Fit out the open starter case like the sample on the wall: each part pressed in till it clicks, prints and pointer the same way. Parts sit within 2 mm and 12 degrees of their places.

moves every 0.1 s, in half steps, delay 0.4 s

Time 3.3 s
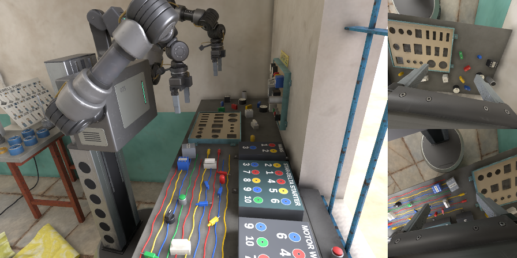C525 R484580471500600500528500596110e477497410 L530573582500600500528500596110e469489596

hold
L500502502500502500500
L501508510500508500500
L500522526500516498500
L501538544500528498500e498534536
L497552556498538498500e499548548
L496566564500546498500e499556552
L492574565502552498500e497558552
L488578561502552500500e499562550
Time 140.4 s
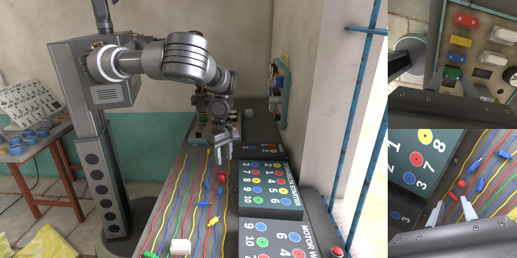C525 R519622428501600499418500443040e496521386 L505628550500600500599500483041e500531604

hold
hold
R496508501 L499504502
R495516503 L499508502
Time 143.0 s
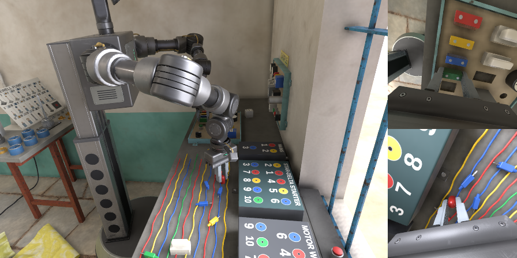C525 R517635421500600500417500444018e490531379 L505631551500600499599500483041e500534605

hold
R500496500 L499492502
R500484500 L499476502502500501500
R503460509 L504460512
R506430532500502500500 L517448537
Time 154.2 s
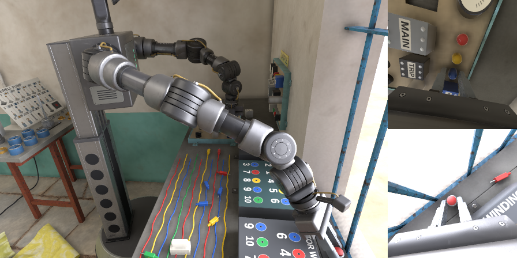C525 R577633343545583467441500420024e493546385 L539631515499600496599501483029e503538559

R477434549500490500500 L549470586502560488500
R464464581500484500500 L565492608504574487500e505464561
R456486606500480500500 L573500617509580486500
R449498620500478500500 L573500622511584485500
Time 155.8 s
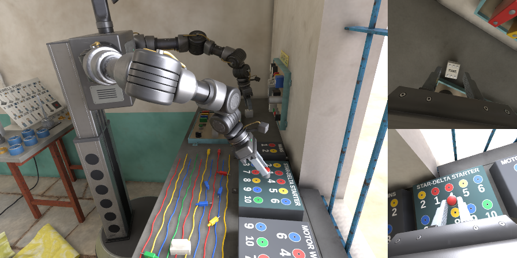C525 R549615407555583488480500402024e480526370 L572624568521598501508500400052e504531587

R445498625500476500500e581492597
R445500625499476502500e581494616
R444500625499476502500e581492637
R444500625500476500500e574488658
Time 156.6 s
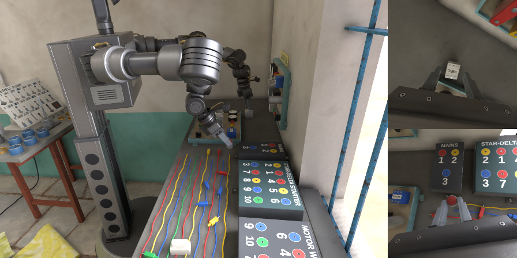C525 R525616460555583508515500401024e510524410 L572624568521598502508500400052e504532587

R442498624500476500500e488470681
R442500622500476500500
R443504620500478500500
R451516602500480500500
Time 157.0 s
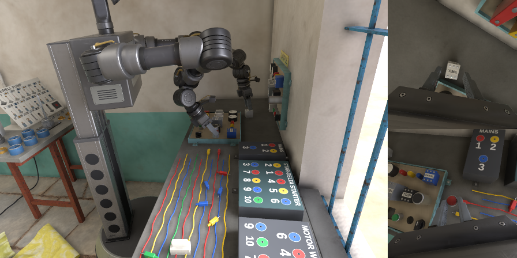C525 R515616482554583516529500404024e517522439 L572624568521598502508500400052e504532587

R464540575502486501500
R480550540502492501500
R493546515
R499530502
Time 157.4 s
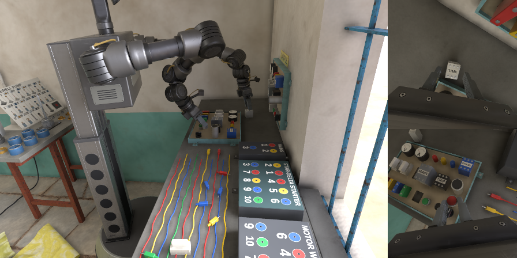C525 R504616507550583524544499410024e513519472 L572624568521598502508500400052e504532587

R500516500
R500506500
hold
hold
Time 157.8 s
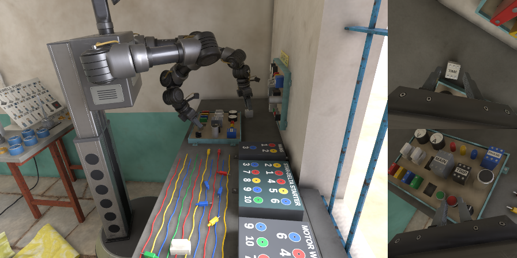C525 R499624517548583528550500414024e511528480 L572624568521598502508500400052e504532587

hold
hold
R498502499 L500508500
R496504499 L501516498
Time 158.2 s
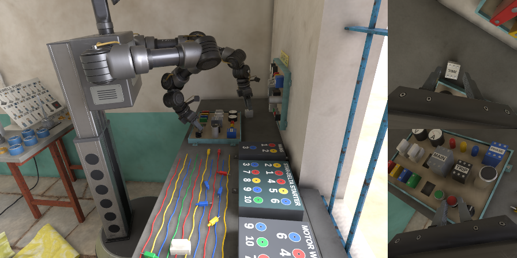C525 R499627517548583528550500414024e511531479 L572624568521598502508500400052e504532587

R496512499 L501528498
R498518499 L500534500
R501524498 L500532500
R500526500e504522495 L500522500500500500468
R498522499e503516499 L500512500
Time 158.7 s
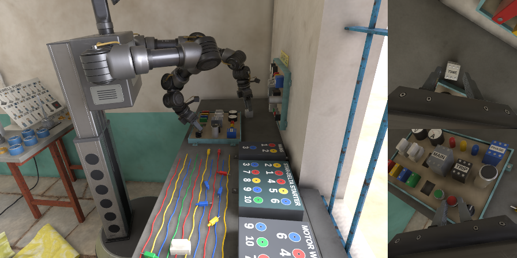C525 R499627517548583528550500414024e511531479 L572626568521598501508500400052e504533586

L502506501
R500512500
R501500498
R501498498
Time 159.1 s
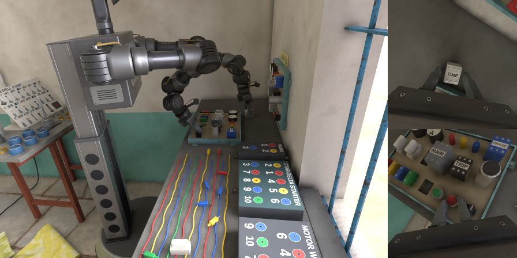C525 R499630517550582529550500414024e511535479 L572632568521598502508500400052e504538584

hold
R500498500
hold
hold
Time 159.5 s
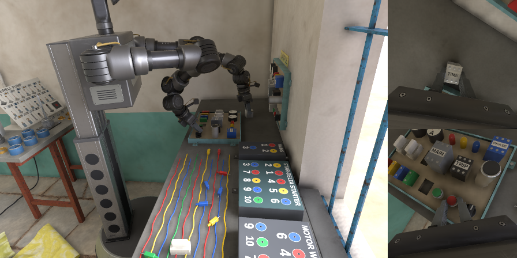C525 R499630517549582529550500414024e511534480 L572632568521598502509500400031e504538584

R500494500
R500488500
R500484500
R502484501
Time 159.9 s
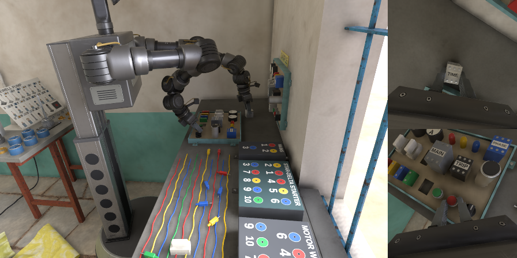C525 R498629517548583528550500414024e511534479 L572632568521598502508500400031e504538584

hold
hold
hold
R501502498
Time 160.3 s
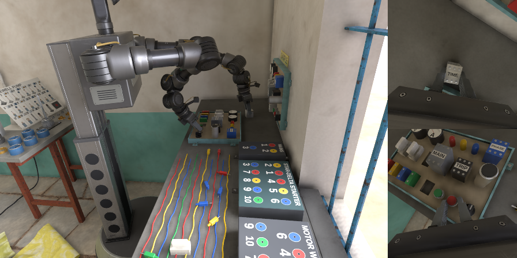C525 R498627517548583528550500414024e511532480 L572632568521598502508500400031e504538584

R501506498
R502512501
R502520501
R500528500
R501532498
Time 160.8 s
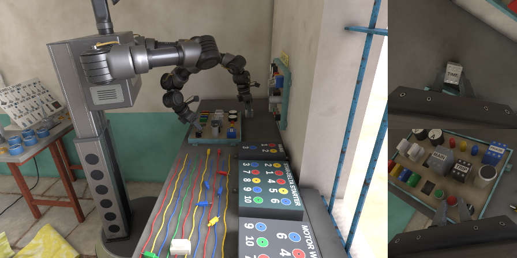C525 R499627517548583528550500414024e511531480 L572632568521598502508500400031e504538584

R501528498
hold
R501512498
R501498498
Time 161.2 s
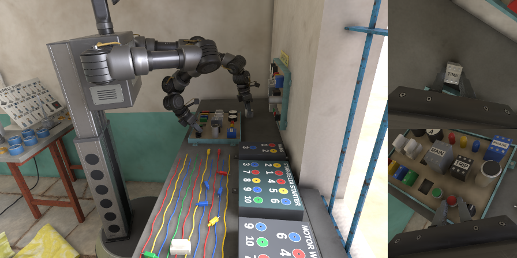C525 R499630517549582529550500414024e511534479 L572632568521598502508500400031e504538584

R501494498
hold
hold
R500500500
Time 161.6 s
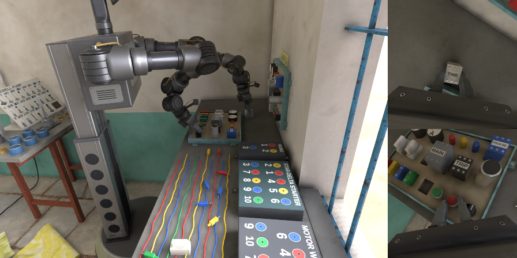C525 R499630517550582529550500414024e511536479 L572632568521598502508500400031e504538584

hold
hold
hold
R500500500500500500511
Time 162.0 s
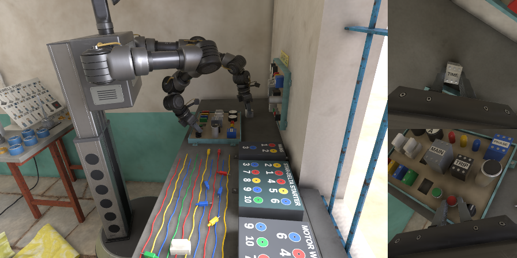C525 R498630517548583528550500414024e511535478 L572632568521598502508500400031e504538584

hold
hold
hold
L500502500
R503486499 L500492500
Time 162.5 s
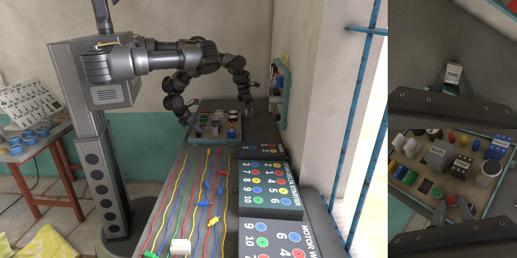C525 R498630517548583528550500414035e511535478 L572632568521598502508500400031e504538584

R506468496 L499476497
R518440479500508500500 L487442494
R534416454502516501527e508404471 L468412487500502500500
R556422422504528499500e513402435 L437408475500506500500
R572450393506538500500e520434395 L405424462499510502500
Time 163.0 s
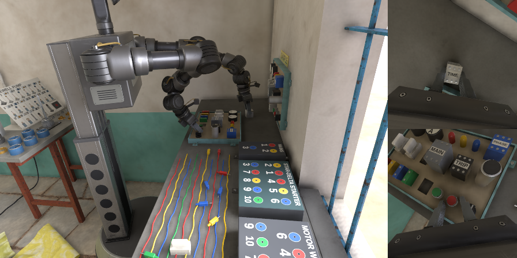C525 R499629517548583528550500414035e511534479 L572632568521598502508500400031e504538584

R578478374508544501500e523468362 L386454451501512503500
R577492370509546503500e517488349 L381480447501514503500
R569500369508546503500e507498348 L376498448499514502500
R560502372508546503500e494498353 L374500449499514502500
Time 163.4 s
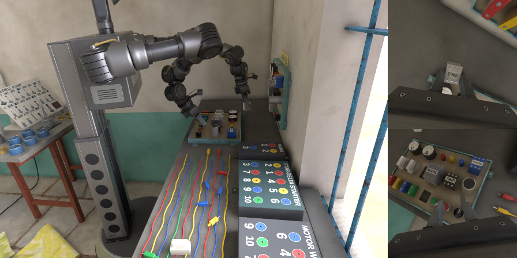C525 R507614506552582523538502408052e514516466 L564616564522598501506500400031e502522597

R546500376508544503500e484510358 L373500451499512502500
R540500374508546503500e473516354 L374500449499512502500
R530502373507546504500e463514363 L376508448499514502500
R523502375509544505500 L380516449501514503500
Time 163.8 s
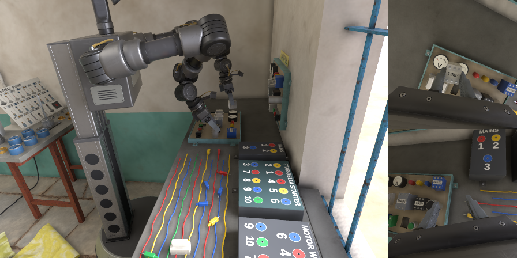C525 R520613483556582512511508401062e516514443 L543611555521598500498500400031e500518603

R513500378508544507500e446516377 L400540458501510503500
R506500380508544507500e441520385 L427562471499506502500
R498502379508544507500 L459564484
R489502380508544507500 L483548494500502500500
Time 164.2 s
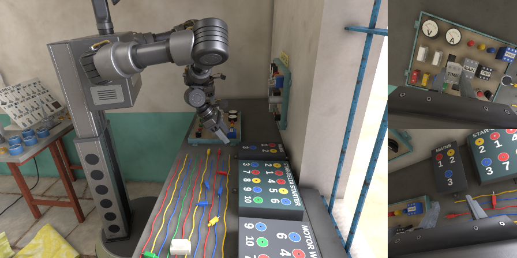C525 R529613458555583499479513403062e511516414 L518612546521598497489500401031e500517601

R481500382508546509500 L498526499
R472500383508546509500 L500512500
R462500382507544511500e421498427
R455500382507544511500 Le501496496
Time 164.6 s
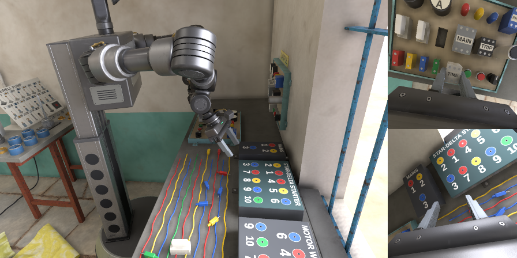C525 R530613433549586489450517415062e499519390 L503622539520598497484500401031e503525593

R448500385509544511500
R439502385509544511500
R428502387508544513500
R420500387506544513500
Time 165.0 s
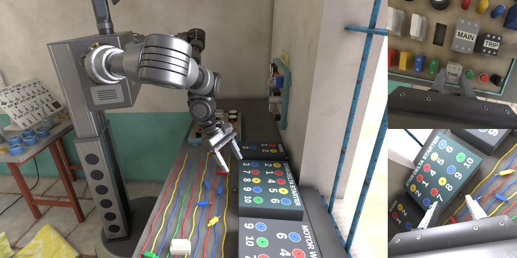C525 R525613409538590480425517436062e483520373 L503625539520598497483500401031e503528592

R413502389508544515500
R406508390508542515500
R402528396508542515500
R400552403508538515500
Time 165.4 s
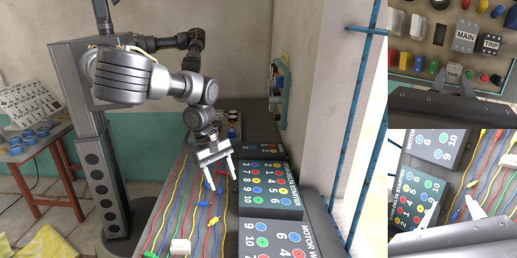C525 R511614383522595476407513466062e457524357 L503625539520598497483500401031e503527592

R423554428505528510500e441520489
R450542454502518507500
R479522480 L499500502
R493512496
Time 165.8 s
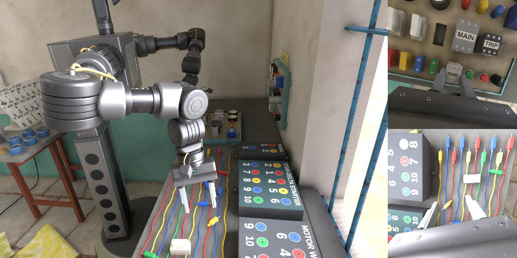C525 R492617362505597478400504495062e436533352 L503625539520598497483500401031e503528592

hold
hold
R500500500
hold
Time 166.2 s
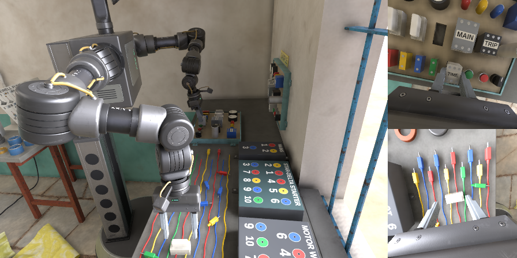C525 R483625354499598480400500506062e432533351 L503625539520598497483500401031e503527592

hold
hold
R497506501 L498504499
R493512502 L497508501
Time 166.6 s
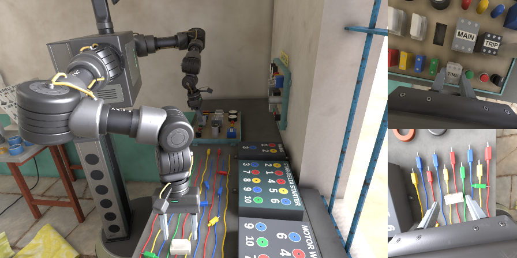C525 R483625354499598479400500506062e432533351 L503625539520598497483500401031e503527592

R493522502 L497514501
R497526501 L499518502
R497524501 L500524500
R500518500500500500468 L500532500
L500534500499502502500
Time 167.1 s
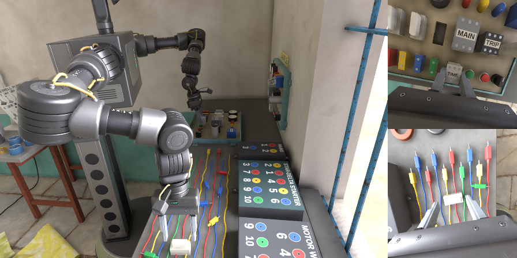C525 R482627354499598479400500506062e432533351 L502626539520598497483500401031e503528592

hold
L500512500
L500500500
L500498500
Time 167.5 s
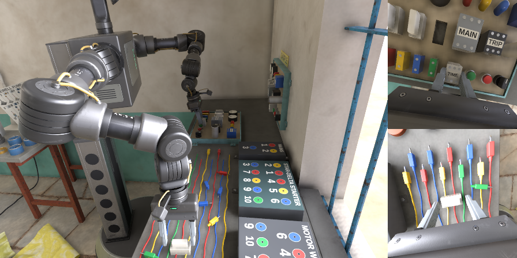C525 R482631354499598479400500506062e434533351 L502628539522598497483501401031e503530592

hold
hold
hold
L498498499500500500510
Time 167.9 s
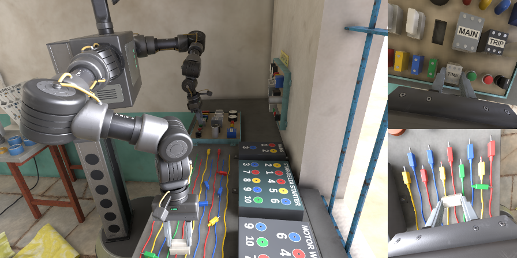C525 R482631354499598479400500506041e434533351 L502629539521598496483500402031e503531592

hold
hold
hold
R500498500 L500498500
R499486502 L502484501
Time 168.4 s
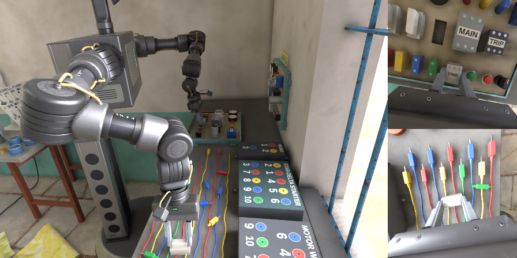C525 R482631354499598479400500506041e434533351 L502629539521598497483500402035e503531592

R504468506 L503464505
R523436520500490500500 L513432525
R537414534500482500500 L521410545
R537430534500482500500 L523426546
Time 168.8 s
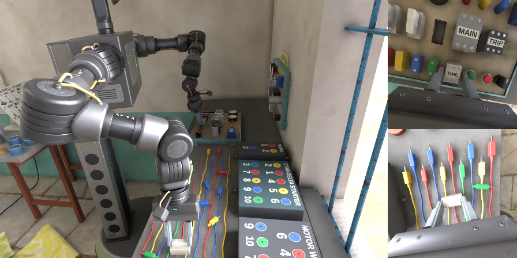C525 R482631354499598479400500506041e434533351 L502628539521598497483500402041e503531592

R526466523499488502500 L515460530
R518490516500492500500 L511484518
R518496515500492500500 L510486514
R516494514500492500500 L509486516
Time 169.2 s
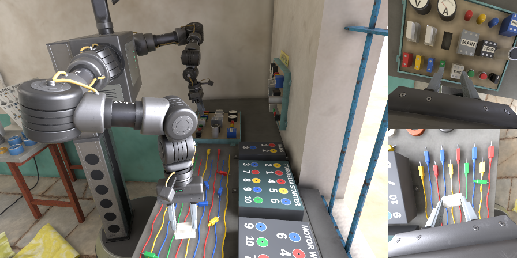C525 R487618358501598479400500498041e434532351 L505614545521598497483500402041e501520598

R515488513500492500500 L508484520
R514486515500492500500 L508486522
R514488515500492500500e515490501 L508486520
R515492513500492500500 L509486518
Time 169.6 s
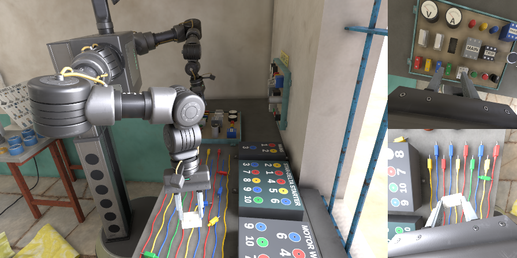C525 R491616362502598479400500492041e438531352 L508610549521598497483500402041e499516605

R515492513500492500500 L509484516
R514492515500492500500 L509486518
R516490516500494500500 L510484520
R516490516500494500500 L510486520
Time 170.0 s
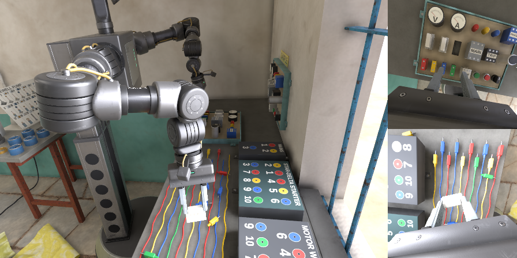C525 R494613365503598479401500486041e441529352 L509607553521598496483500402041e497513609

R530492531500484500500 L520486536
R561494563500466500500e573456527 L538488574e463492568
R585496592500452500500e606442542 L556490609e447496588
R595492606498446499500e615444553 L565496627e443504588
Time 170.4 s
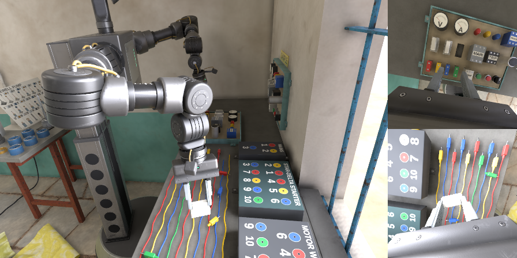C525 R497612368504598480402500481041e446528354 L511604557521598496483500402041e494511614

R586496613500446500500e607464559 L564500625500500500519e447506577
R579500611503446499500e597478562 L560500617500500500500
R572500606503446499500e587482563 L549502594
R566500606503446499500 L534512562
